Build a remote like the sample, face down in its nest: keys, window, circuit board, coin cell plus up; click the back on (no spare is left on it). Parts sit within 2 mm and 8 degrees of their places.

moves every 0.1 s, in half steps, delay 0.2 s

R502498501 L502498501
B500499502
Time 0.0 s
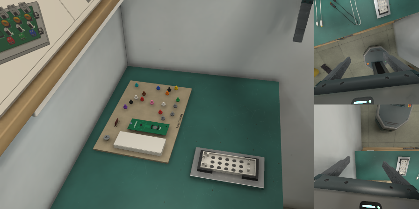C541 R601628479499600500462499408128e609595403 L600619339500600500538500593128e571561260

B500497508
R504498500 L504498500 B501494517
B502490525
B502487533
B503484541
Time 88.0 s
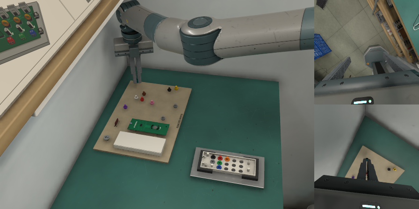C541 R476683497500600500599500513005e524605425 L649619292500600500424500565128e715562240

R580494392499490497500
R582498393499490497500
R583498391499488497500
R583498391499488497500
R583498391499488497500e542506378
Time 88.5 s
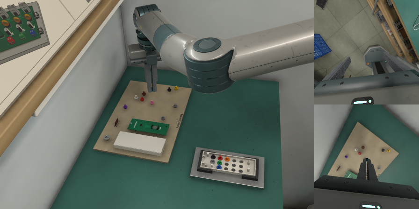C541 R491681475499600500598501520005e527603395 L649619292500600500424500565128e715561240

R583500391499490497500
R581500390499490497500
R581500390499490497500
R581500390499488497500
R583500391499488497500
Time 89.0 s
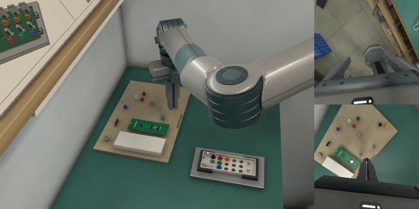C541 R508681451499600500596501528005e537603369 L649619292500600500424500565128e715562240

R581500390499488497500
R581500390499490497500
R580500392499490497500
R582500393499490497500
R578500396498490499500
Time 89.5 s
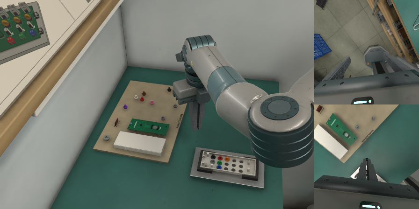C541 R523681430499600500594501535005e550603351 L649619292500600500424500565128e715562240

R571504406498490499500
R559510420498492499500
R543518445499494497500
R525522468498496499500
R511522487
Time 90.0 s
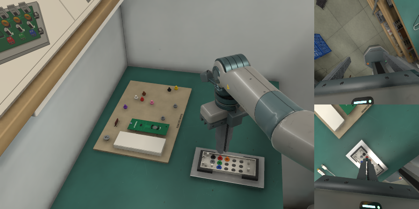C541 R540682407500600500591500542005e575602330 L649619292500600500424500565128e715562240

R504518496500498500500
R502512501
R502508501
hold
hold
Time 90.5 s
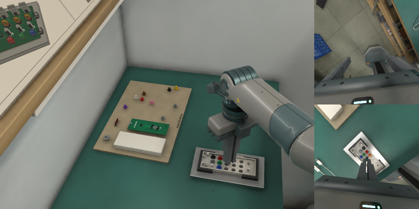C541 R542686404500600500590500544005e578605329 L649619292500600500424500565128e715562240

hold
hold
hold
R500500504
R499500506
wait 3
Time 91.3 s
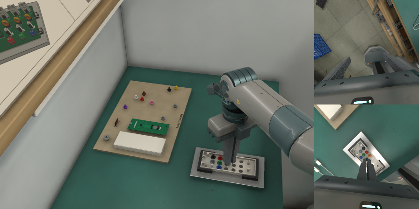C541 R542687404500600500590500544005e578605329 L649619292500600500424500565128e715562240

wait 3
R500504500
R500510500
R502514501
R501514503
R501512503
R501510503
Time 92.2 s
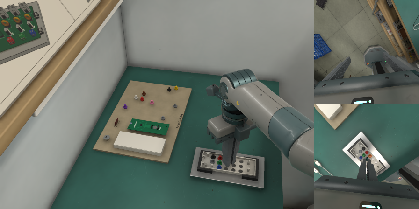C541 R542688404500600500590500544005e578606329 L649619292500600500424500565128e715562240

R501508503
R501508503e499500502
hold
hold
hold
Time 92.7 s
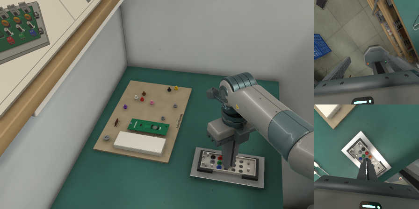C541 R542690404500600500590500544005e578608330 L649619292500600500424500565128e715562240

hold
R502498501500500500510
R502498501500500500505
hold
hold
R499490502
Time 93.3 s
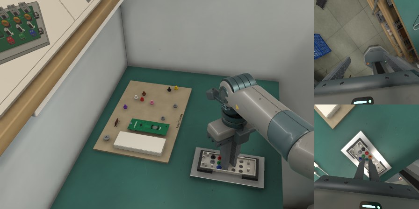C541 R542691404500600500590500544010e578608329 L649619292500600500424500565128e715561240

R499476502
R486464515500504500500
R459460538500510500500
R430466561500516500500
R410480578498520499500
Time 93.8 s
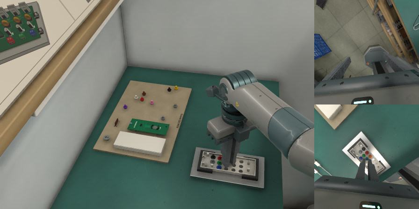C541 R541687405500600500590500543010e575604331 L649619292500600500424500565128e715561240

R401492587498522499510
R399498591499522502500
R398498590501522503500
R400498589501522503500
R399498588501522503500
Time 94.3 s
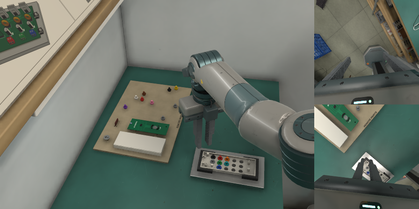C541 R521684422501600499596499529020e553603348 L649619292500600500424500565128e715561240

R399498588501524503500
R399498588501524503500
R399498588501522503500
R399498588501522503500
R399498588501522503500
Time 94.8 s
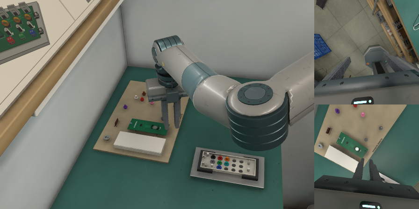C541 R499684441501600500599499512020e537604370 L649619292500600500424500565128e715561240

R399496588501522503500
R397496587501522503500
R404498582501522503500
R413502573500520504500
R431506559500516504500
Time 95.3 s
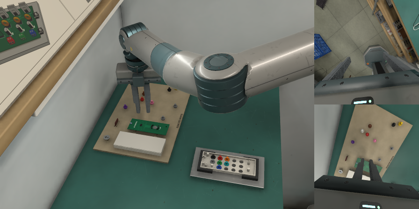C541 R477683460502600500600498496020e527604397 L649619292500600500424500565128e715562240

R450508542500512504500
R470510525
R486512511
R494510504499502502500
R498508499
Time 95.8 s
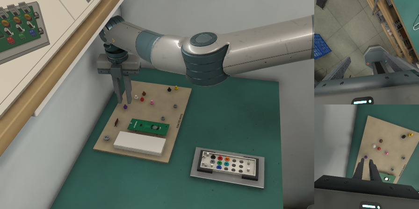C541 R464686471501600500599499485020e524605413 L649619292500600500424500565128e715562240

hold
hold
hold
hold
hold
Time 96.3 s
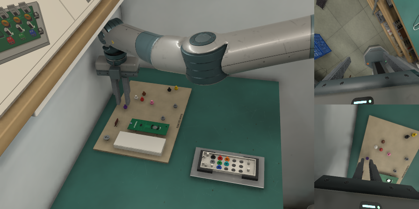C541 R463687471500600500599500485020e524606414 L649619292500600500424500565128e715562240

hold
R503496499
R504496497
hold
hold
R504496500
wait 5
R502508501500500500496
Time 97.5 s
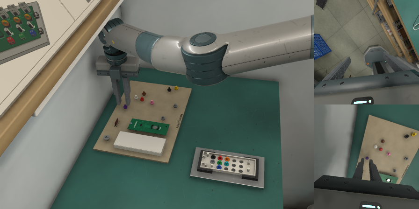C541 R464687471500600500599500485020e524606413 L649619292500600500424500565128e715562240

R504518502
R504522502
R504518502
R504512500
R504506500
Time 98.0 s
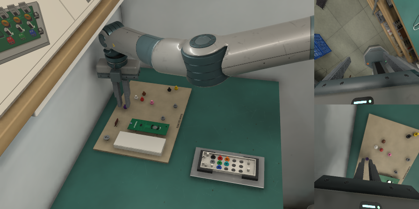C541 R464690471500600500599499485016e524607414 L649619292500600500424500565128e715562240

hold
hold
hold
R502498501502500501484
hold
hold
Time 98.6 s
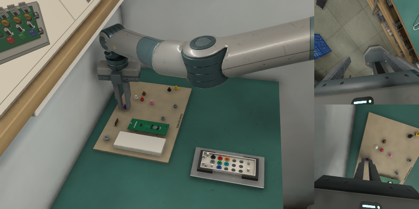C541 R464692471500600500599500485014e525609414 L649619292500600500424500565128e715562240

R503496499499500502500
R503488499
R503472499
R514452489500496500500
R536436468500490500500
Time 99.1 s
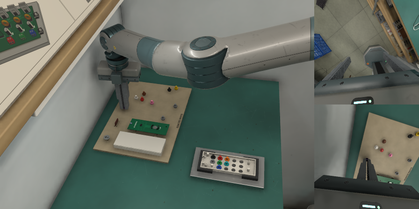C541 R464691471500600500599500485005e524608413 L649619292500600500424500565128e715562240

R563440444500484500500
R586458424501480498500
R600478411501478498500
R606492407500478496500
R607498405500478496500e549504373
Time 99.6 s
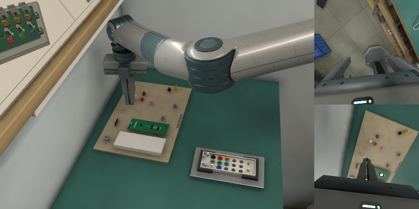C541 R474681462498600500600502494005e527601392 L649619292500600500424500565128e715562240

R609500406500478496500
R609500405499478497500
R609498405499478497500
R608498404499478497500
R608498404499476497500
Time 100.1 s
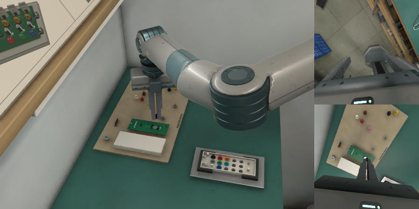C541 R494681443499600500600501509005e536601370 L649619292500600500424500565128e715561240

R608500404499476497500
R607500405499478497500
R607500405499478497500
R607500405499478497500
R603502408499478497500
